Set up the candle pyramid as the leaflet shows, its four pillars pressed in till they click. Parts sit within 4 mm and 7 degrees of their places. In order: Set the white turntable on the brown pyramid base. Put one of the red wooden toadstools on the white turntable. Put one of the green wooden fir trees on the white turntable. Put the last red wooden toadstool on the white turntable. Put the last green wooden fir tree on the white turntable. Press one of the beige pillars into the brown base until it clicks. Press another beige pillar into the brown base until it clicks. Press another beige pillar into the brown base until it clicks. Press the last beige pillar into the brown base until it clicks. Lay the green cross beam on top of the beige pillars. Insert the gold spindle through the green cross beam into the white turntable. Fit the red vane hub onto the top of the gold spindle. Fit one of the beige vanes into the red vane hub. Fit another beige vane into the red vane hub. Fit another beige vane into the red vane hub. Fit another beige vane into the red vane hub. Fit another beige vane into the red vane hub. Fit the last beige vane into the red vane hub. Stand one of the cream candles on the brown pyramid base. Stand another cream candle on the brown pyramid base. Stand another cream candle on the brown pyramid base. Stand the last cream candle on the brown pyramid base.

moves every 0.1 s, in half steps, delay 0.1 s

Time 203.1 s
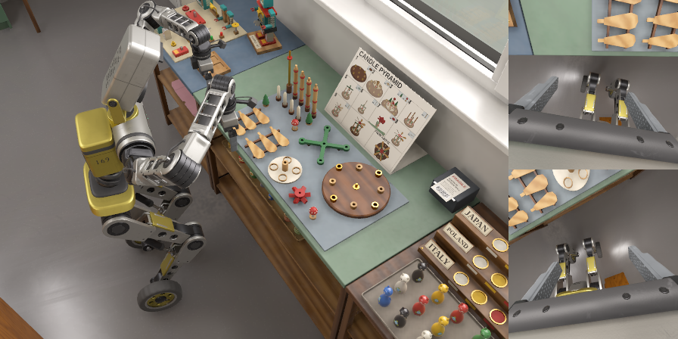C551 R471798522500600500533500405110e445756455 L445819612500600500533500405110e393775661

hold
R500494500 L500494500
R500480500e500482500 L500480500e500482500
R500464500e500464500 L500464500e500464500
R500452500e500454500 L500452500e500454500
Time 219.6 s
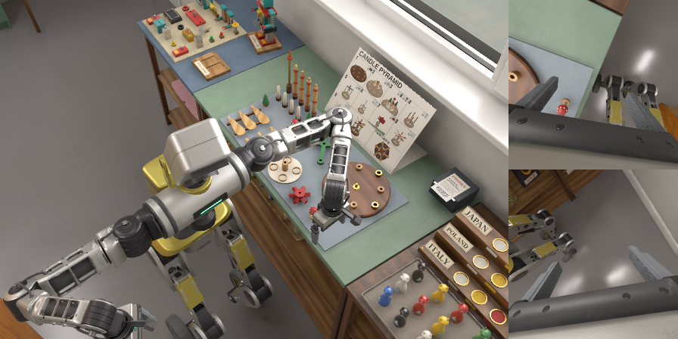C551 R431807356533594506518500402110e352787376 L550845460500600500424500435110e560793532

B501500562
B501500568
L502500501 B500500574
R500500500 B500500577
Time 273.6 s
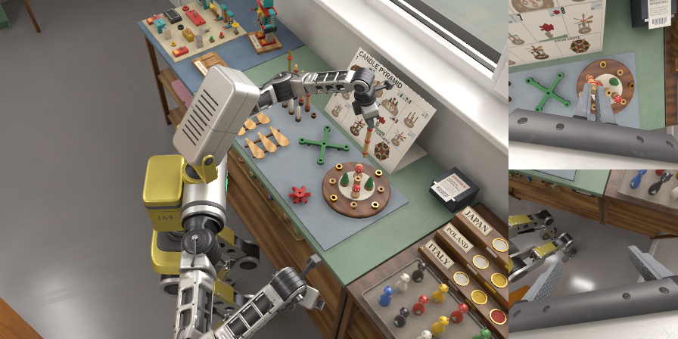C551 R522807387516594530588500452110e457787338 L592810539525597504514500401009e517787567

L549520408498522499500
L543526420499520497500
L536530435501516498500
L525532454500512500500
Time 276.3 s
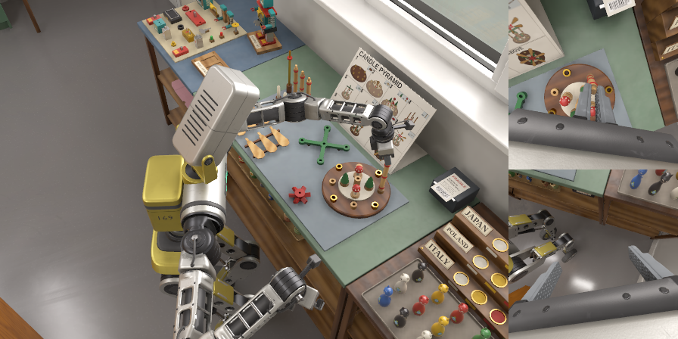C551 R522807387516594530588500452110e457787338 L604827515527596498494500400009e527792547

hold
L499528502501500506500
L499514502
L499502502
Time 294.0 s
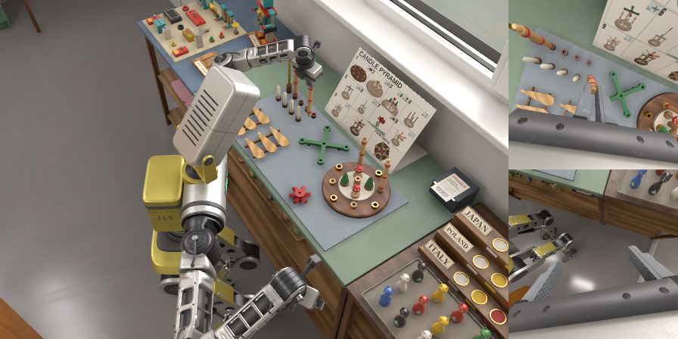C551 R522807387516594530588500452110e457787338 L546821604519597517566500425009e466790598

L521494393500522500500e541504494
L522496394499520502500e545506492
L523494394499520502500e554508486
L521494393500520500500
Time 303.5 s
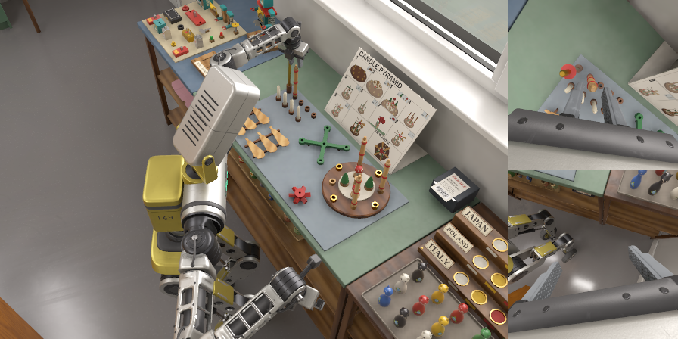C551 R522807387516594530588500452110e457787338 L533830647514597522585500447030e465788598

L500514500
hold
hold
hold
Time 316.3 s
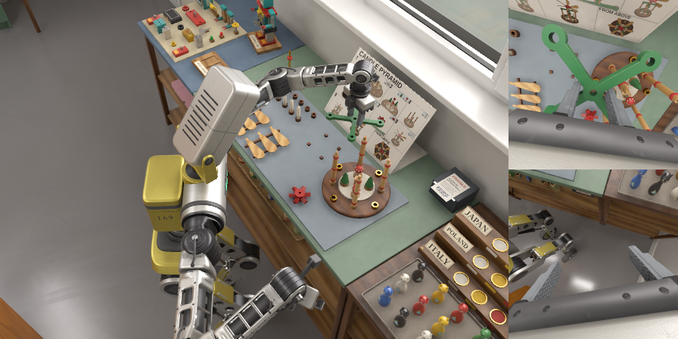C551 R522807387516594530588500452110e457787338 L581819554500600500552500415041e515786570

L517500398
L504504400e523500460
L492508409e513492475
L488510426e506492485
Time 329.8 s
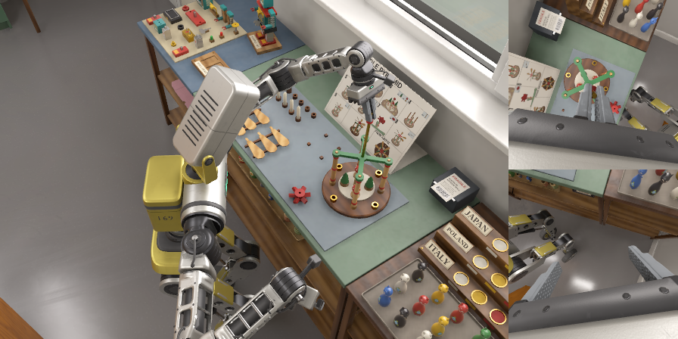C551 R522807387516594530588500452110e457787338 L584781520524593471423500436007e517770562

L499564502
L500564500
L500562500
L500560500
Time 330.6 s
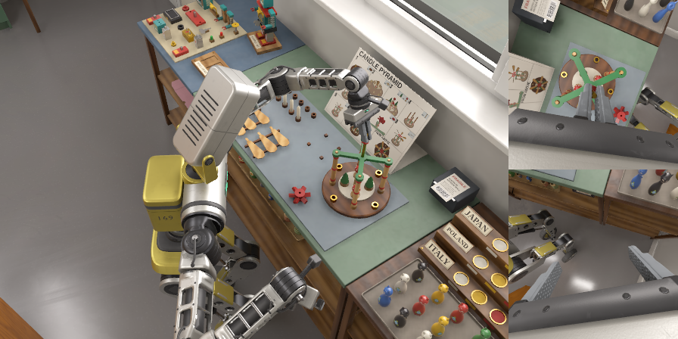C551 R522807387516594530588500452110e457787338 L584805520524593471423500436007e514783570

hold
hold
L500504500
L500508500
L499512502
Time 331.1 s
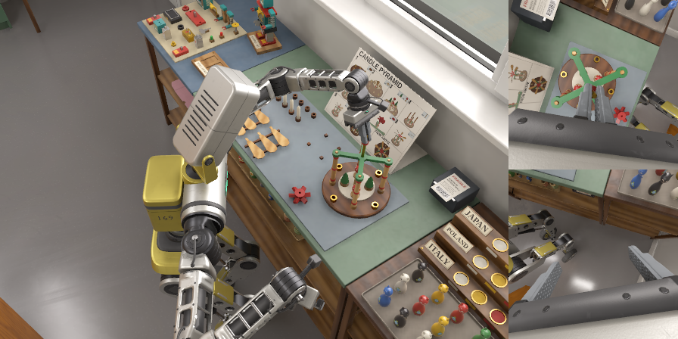C551 R522807387516594530588500452110e457787338 L584806520524593471423500436007e514783570

L499512502
L500512500
L500512500
L500510500
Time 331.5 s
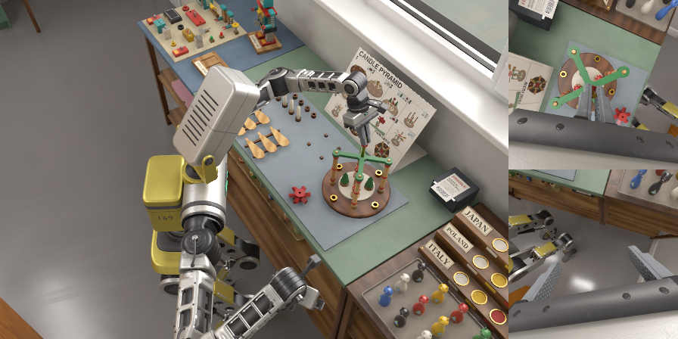C551 R522807387516594530588500452110e457787338 L584808520524593471423500436007e514785571

L500510500
L500512500
L500512500
L500512500
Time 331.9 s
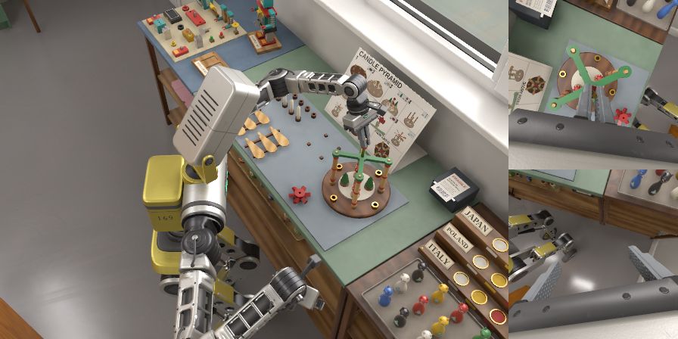C551 R522807387516594530588500452110e457787338 L584811520524593471423500436007e514786571

L500510500
L500510500
L500512500
L500512500
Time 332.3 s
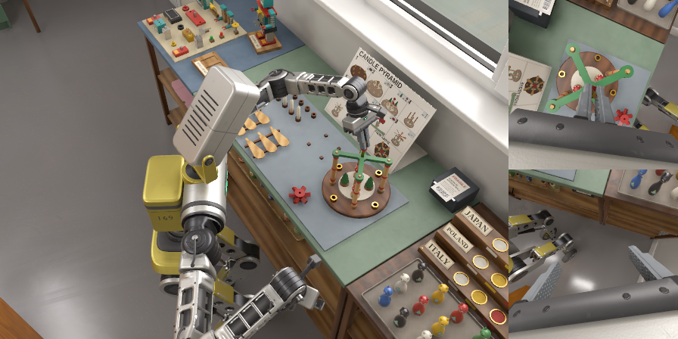C551 R522807387516594530588500452110e457787338 L584813520524593471423500436007e513788572

L500510500
L500506500e495496504
hold
hold
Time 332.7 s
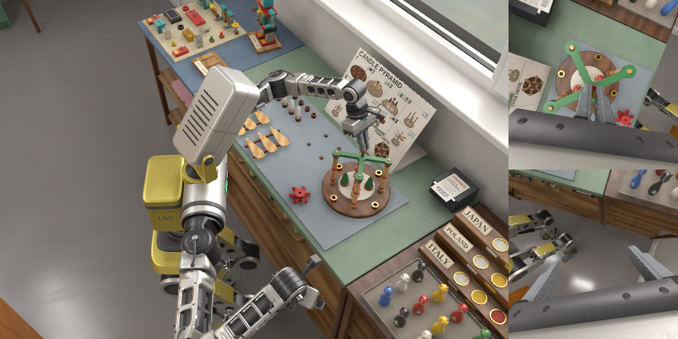C551 R522807387516594530588500452110e457787338 L584815520524593471423500436007e513788572

hold
L500500500500500500527
hold
hold
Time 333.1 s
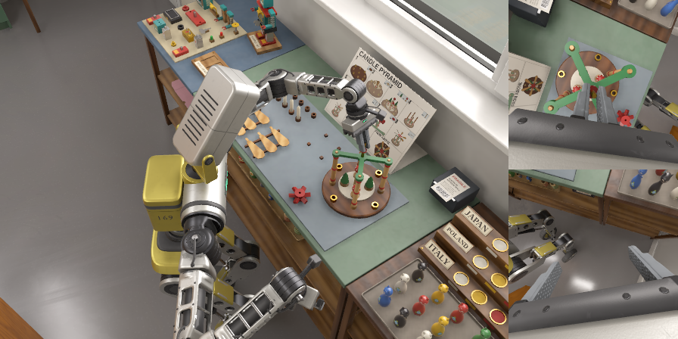C551 R522807387516594530588500452110e457787338 L584815520524593471423500436028e513787572

hold
hold
L500494500
L500484500
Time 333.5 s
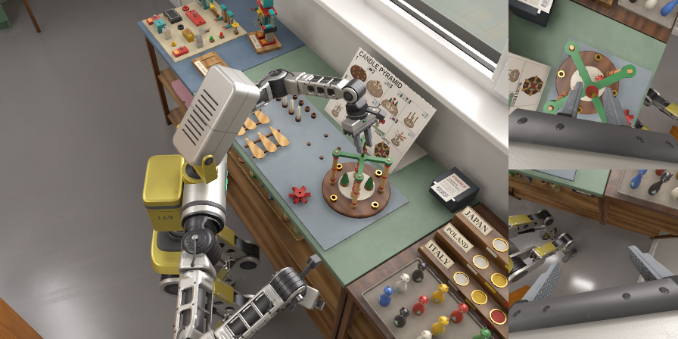C551 R522807387516594530588500452110e457787338 L584815520524593471423500436034e513787572

L500468500
L498456499
L487454494500498500500
L475460487502496501500
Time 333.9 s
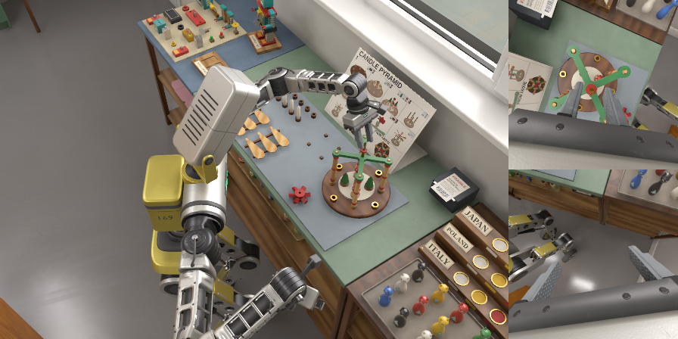C551 R522807387516594530588500452110e457787338 L583808520524593471423500436034e513785571

L455482481502494501500
L439504475502490501500
L428530474502488504500
L425546475502488504500
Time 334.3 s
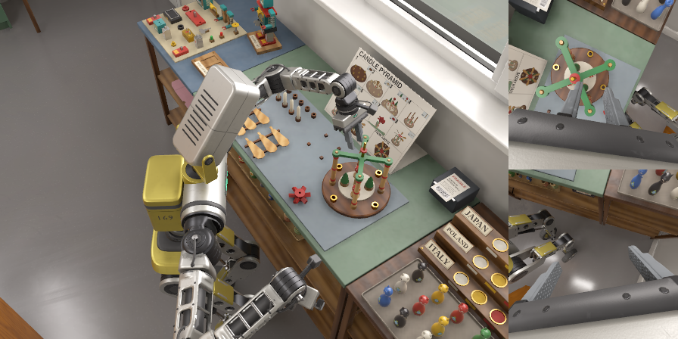C551 R522807387516594530588500452110e457787338 L573806515525593474427501431034e511783574

L424562479504488505500e472520529
Re502502501 L427570486504486505500e471518528
L431576491501486506500
L436580494501486506500
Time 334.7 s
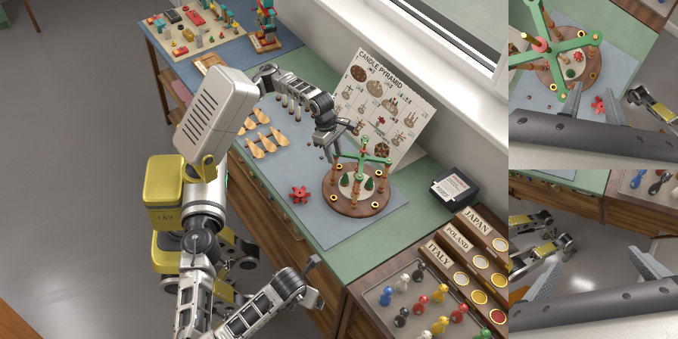C551 R522807387516594530588500452110e457786338 L557819512525594479435501424034e505787580

L440580499502486504500
L442584503502488504500
L445586506502488504500
L448590508504486505500
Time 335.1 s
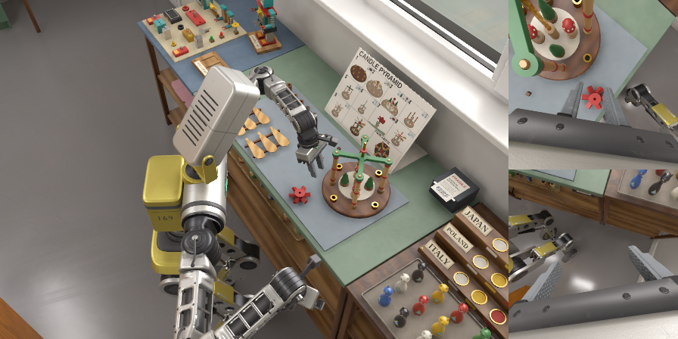C551 R522807387516594530588500452110e457787338 L544837512524595483442500418034e499794585

L451588507504486505500
L457584506502488504500
L465574505501492503500e484518506
L475562505502494501500e488518504
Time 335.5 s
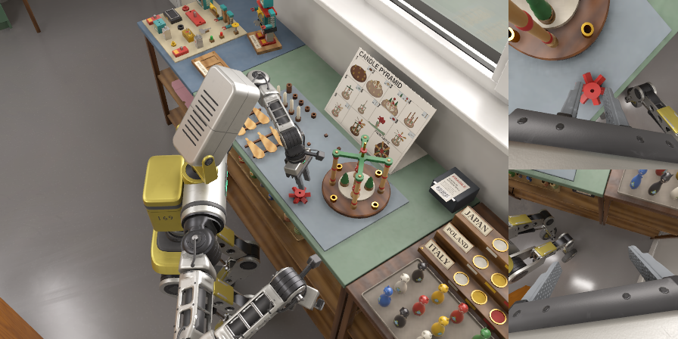C551 R522807387516594530588500452110e457787338 L534855513523596487450500413034e494801587

L486542503e494512501
L494526501e497508501
L500510500e500502500
L500504500e500502500
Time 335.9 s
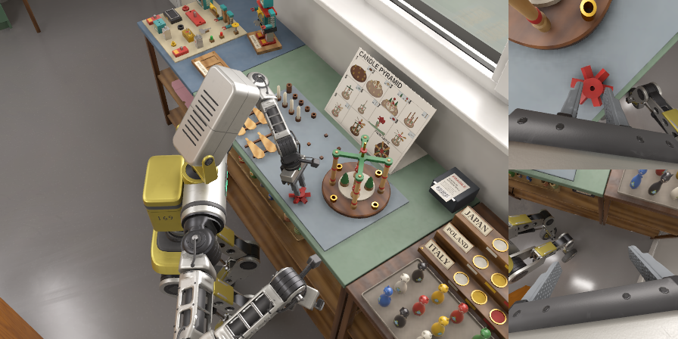C551 R522807387516594530588500452110e457787338 L531864514523597488452500412034e493803587

Le500502500
hold
L500500500500500500540
L500510500500500500540
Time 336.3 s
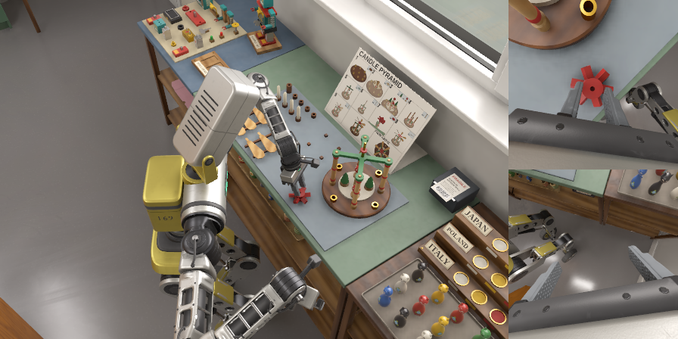C551 R522807387516594530588500452110e457787338 L531864514523597488452500412034e493804587

L500522500500500500540
L500534500499500502527
L502538501
L502532501
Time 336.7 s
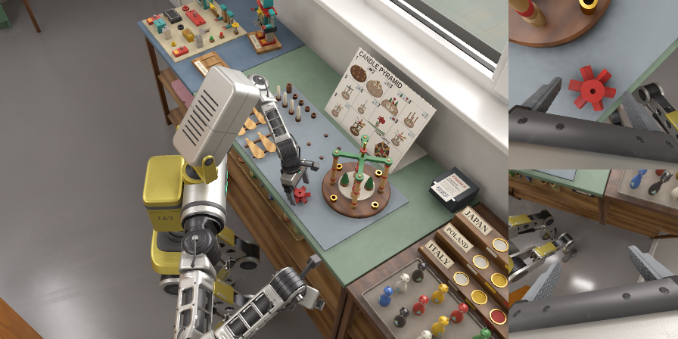C551 R522807387516594530588500452110e457787338 L532870514522597487452500412099e492806587

L500520500
hold
L500502500
hold
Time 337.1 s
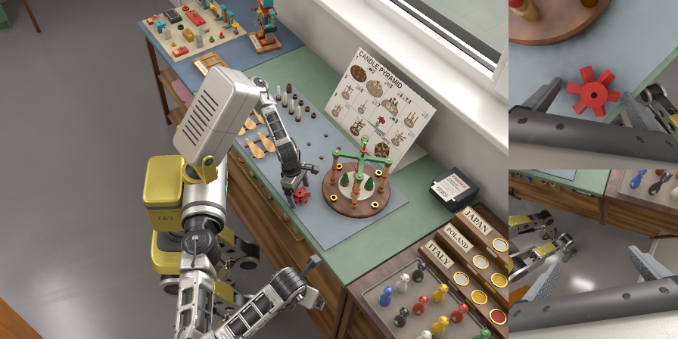C551 R522807387516594530588500452110e457787338 L532873514522597487452500412099e492807586

hold
L500500500500500500473
hold
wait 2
L500496500
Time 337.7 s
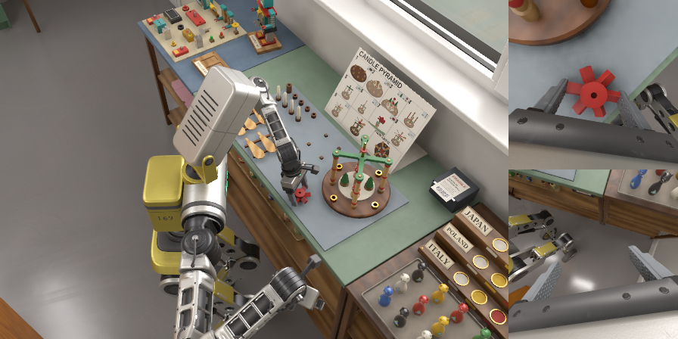C551 R522807387516594530588500452110e457787338 L532873514522597487452500412080e492808586

L500492500
L501482498500500500490
L504468498
L509452497
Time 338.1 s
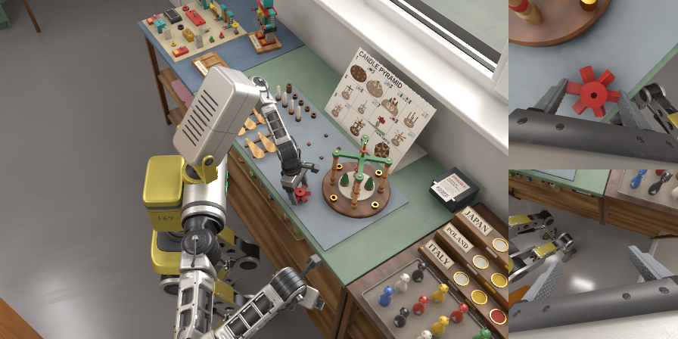C551 R522807387516594530588500452110e457787338 L532870514522597487452500412080e492807587

L518434495
L527420492
L535408488
L541402487
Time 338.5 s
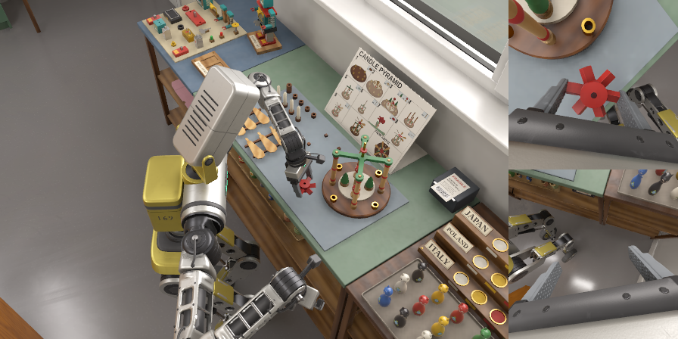C551 R522807387516594530588500452110e457787338 L536855512522597487452500412080e495802586

L542400488e536458479
L542400488e536454479
L544400486
L544400486
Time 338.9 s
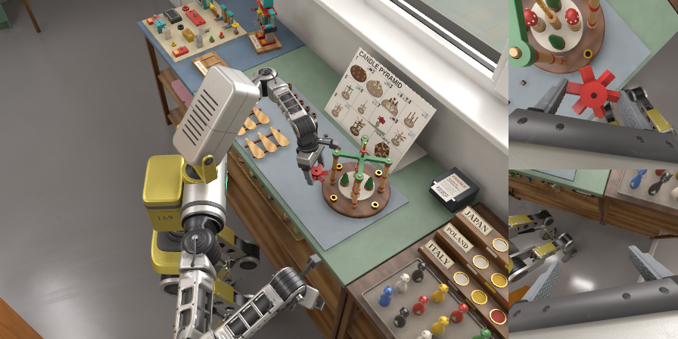C551 R522807387516594530588500452110e457787338 L545834510522597487452500412080e503794582

L544398486
L546406490
L553416498
L561432511
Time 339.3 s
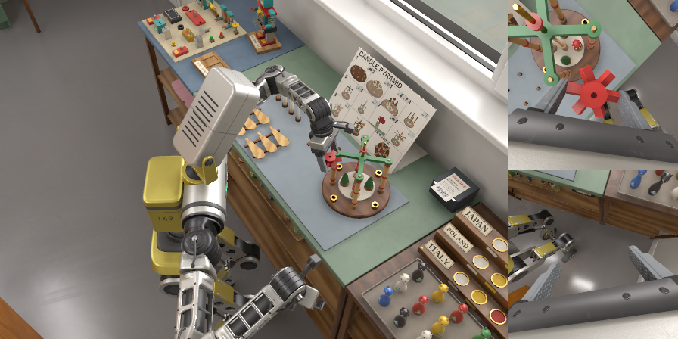C551 R522807387516594530588500452110e458788338 L555813507522597487452499412080e510785575

L572450526
L580468539
L585482547e511484484
L579494545
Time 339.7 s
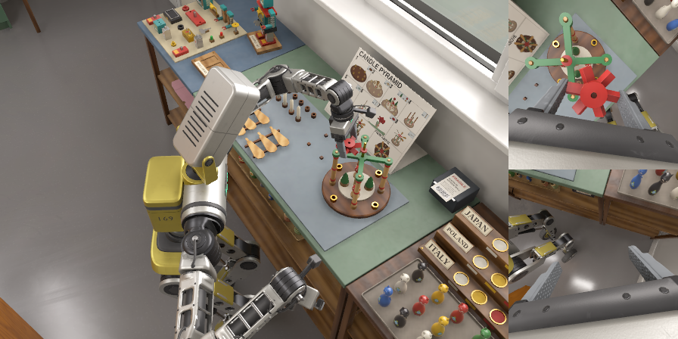C551 R522807387516594530588500452110e457787338 L573803514522597487452499412080e515779568

L564502537
L545510526
L526510515
L511508505
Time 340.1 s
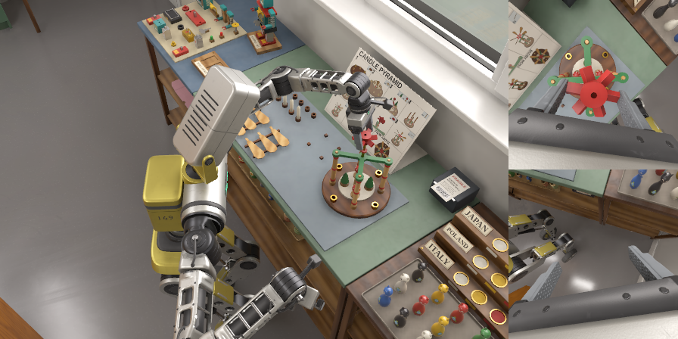C551 R522807387516594530588500452110e457787338 L583803520522597487452499412080e517779566

hold
L500502500
hold
hold
L500502500
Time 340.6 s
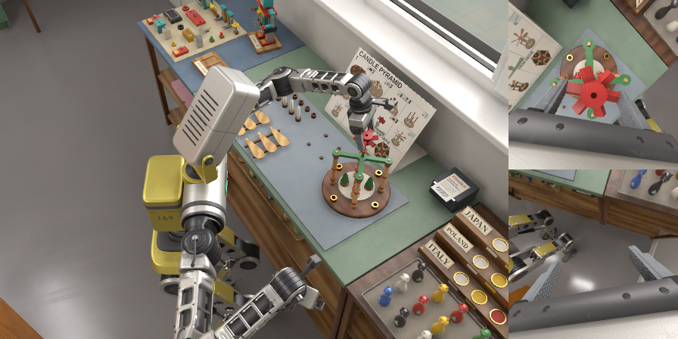C551 R522807387516594530588500452110e457787338 L584804520522597487452500412080e517779566

L500506500
L501510503
L501512503
L500512500
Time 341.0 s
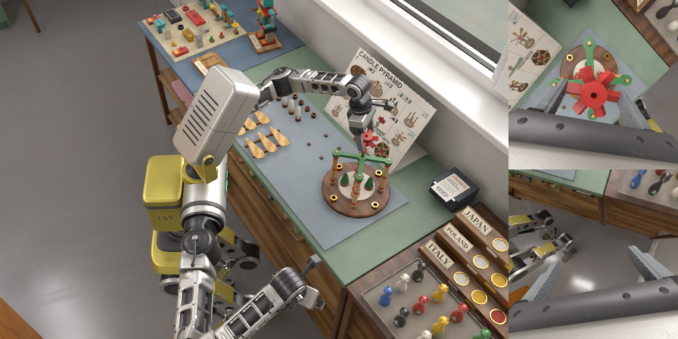C551 R522807387516594530588500452110e457787338 L584806521522597487452500412080e517780566

L500512500
L500510500
L500510500
L500512500
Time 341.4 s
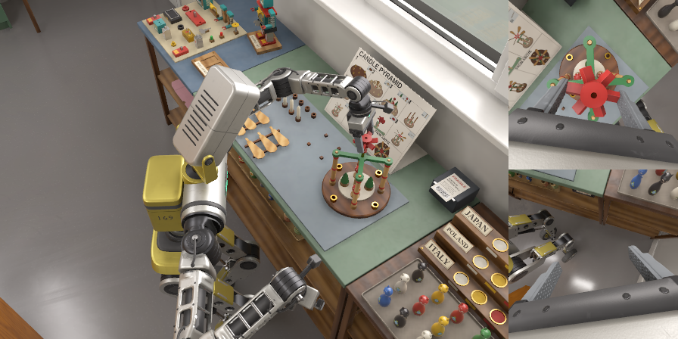C551 R522807387516594530588500452110e457787338 L584808521522597487452500412080e517781567

L500512500
L500512500
L498512499
L500512500
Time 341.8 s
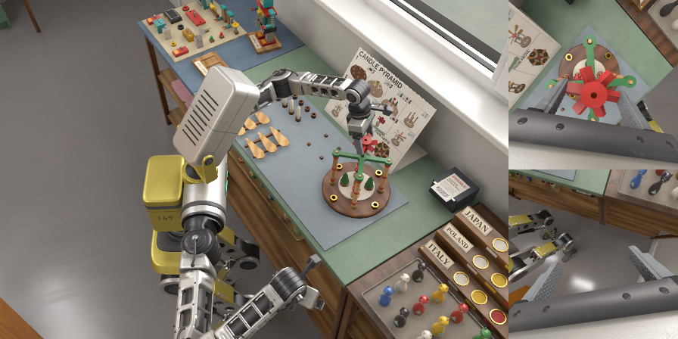C551 R522807387516594530588500452110e457787338 L584811521522597487452500412080e517783567

L500510500
L500510500
L500512500
L500512500
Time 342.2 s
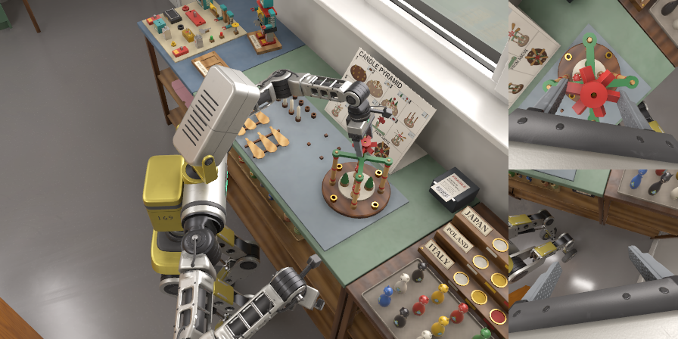C551 R522807387516594530588500452110e457787338 L584813520522597487452500412080e516784568

L500510500
hold
L500502500
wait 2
L500500500500500500520
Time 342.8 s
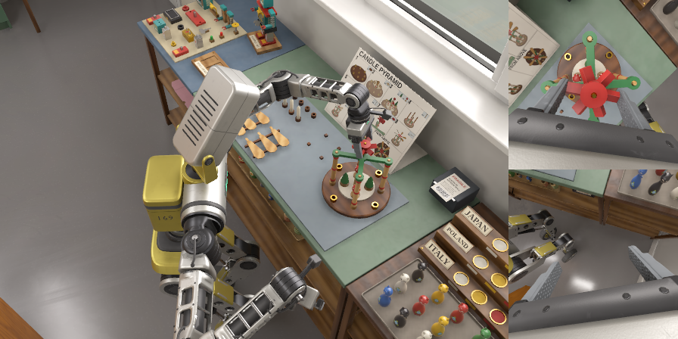C551 R522807387516594530588500452110e457787338 L584815520522597487452500412080e516785568

hold
hold
hold
L500496500
L500482500
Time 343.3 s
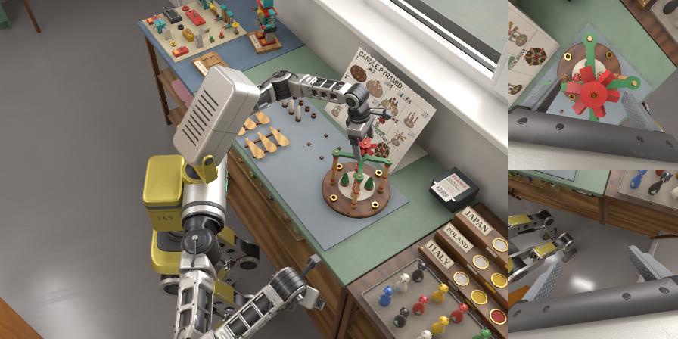C551 R522807387516594530588500452110e457787338 L584815520522597487452500412100e516785568

L500464500
L500446500
L500436500
L500444500e504466488
